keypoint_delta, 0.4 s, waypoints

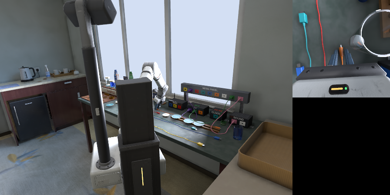R 65 596 1554, -26 93 27, 72 0 69, 22. Base. Camera 615, -2 30 95, 100 6 0

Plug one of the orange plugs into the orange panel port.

R499503499517499516485499486 B500500500
